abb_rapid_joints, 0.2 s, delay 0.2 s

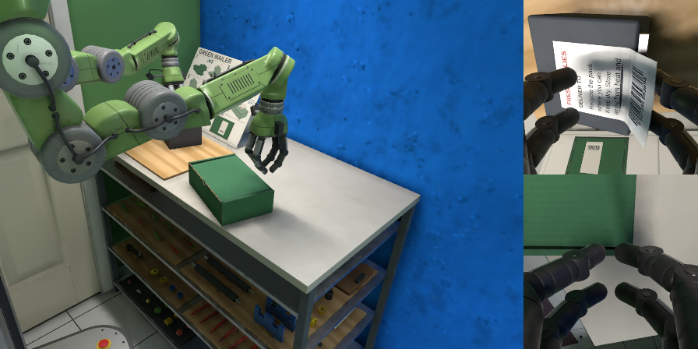R joints -8 13 77 15 51 -136 61, 579 -125 968, -4 0 -100, 100 -3 -4, 6, tips 19 -11 146, 18 11 146, -18 11 146, -18 -11 147. L joints 32 30 41 32 78 -151 -60, 549 419 934, -3 -31 -95, 8 95 -31, 52, tips 18 34 146, 18 -34 146, -18 -34 146, -18 33 146. Torso joints 719. Base. Camera 58 -890 1459, 49 72 -49, 85 -53 6
T_ROB_R: MoveAbsJ [-8.0,12.8,76.8,15.3,51.3,-136.0,60.8], vmax, fine, tool0;
T_ROB_R: g_MoveTo 5.9;
T_ROB_R: Set_thumb [18.6,-11.0,146.3];
T_ROB_R: Set_index [18.4,10.9,146.3];
T_ROB_R: Set_middle [-18.4,10.8,146.3];
T_ROB_R: Set_ring [-18.4,-11.2,146.7];
T_ROB_L: MoveAbsJ [32.3,29.7,41.5,32.3,78.2,-150.6,-59.8], vmax, fine, tool0;
T_ROB_L: g_MoveTo 51.9;
T_ROB_L: Set_thumb [18.5,33.9,146.3];
T_ROB_L: Set_index [18.4,-34.0,146.3];
T_ROB_L: Set_middle [-18.4,-34.1,146.2];
T_ROB_L: Set_ring [-18.4,33.5,146.0];
Set_torso [719.4];
Set_base [0.0,0.0,0.0];

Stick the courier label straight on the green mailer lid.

T_ROB_R: Set_thumb [18.7,-11.2,146.4];
T_ROB_R: Set_index [18.4,10.9,146.2];
T_ROB_R: Set_middle [-18.4,10.5,146.4];
T_ROB_R: Set_ring [-18.4,-11.4,146.6];
T_ROB_L: MoveAbsJ [32.8,31.1,39.4,32.4,77.3,-149.7,-61.1], vmax, fine, tool0;
T_ROB_L: g_MoveTo 37.6;
T_ROB_L: Set_thumb [18.5,25.4,146.4];
T_ROB_L: Set_index [18.4,-25.9,146.4];
T_ROB_L: Set_middle [-18.4,-27.1,146.3];
T_ROB_L: Set_ring [-18.4,27.1,146.0];
Set_base [-0.1,-0.2,0.0];
